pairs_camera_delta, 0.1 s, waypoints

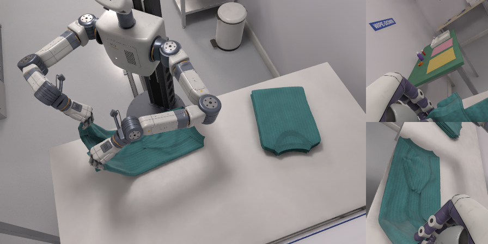R -421 -5 1241, -14 53 84, 99 9 11, 0, tips 13 39 125, 25 48 125, 4 50 125, -13 47 122, -28 49 109. L -343 154 1154, -34 57 74, 76 -29 58, 0, tips 14 -39 125, 20 -54 126, 4 -53 127, -13 -47 122, -28 -49 109. Base. Camera 1333, -4 -46 -89

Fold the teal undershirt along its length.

R: position x=+6 y=-5 z=-3 grip=+1 thumb thumb_x=+5 thumb_y=+24 thumb_z=-10 index index_x=-6 index_y=-11 index_z=-4 middle middle_x=+1 middle_y=-7 middle_z=-3 ring ring_x=+0 ring_y=+0 ring_z=+0 little little_x=+0 little_y=+0 little_z=+0 | L: position x=+6 y=-4 z=-2 rotation rx=-0.1 ry=-0.7 rz=+0.4 grip=-1 thumb thumb_x=+4 thumb_y=-25 thumb_z=-10 index index_x=-1 index_y=+13 index_z=-5 middle middle_x=+1 middle_y=+8 middle_z=-4 ring ring_x=+0 ring_y=+0 ring_z=+0 little little_x=+0 little_y=-1 little_z=+0 | base forward=+0 left=+0 turn_left=+0.0
